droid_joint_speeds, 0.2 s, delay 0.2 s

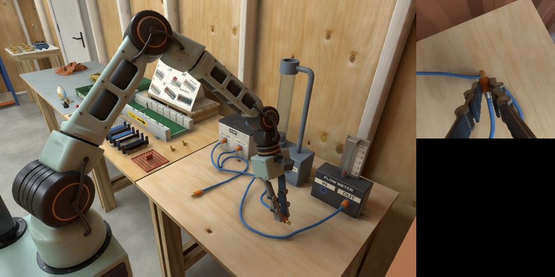R joints -15 45 -36 100 4 40 81, 514 -206 91, -5 -37 -93, -99 12 1, 17. Torso joints 376. Base. Camera -15 -490 670, 58 64 -50, 74 -67 -2

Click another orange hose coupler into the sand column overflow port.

[0.02, -0.10, 0.18, 0.07, -0.17, -0.25, -0.44, 1.00, 0.000, 0.000, 0.000, 0.00]
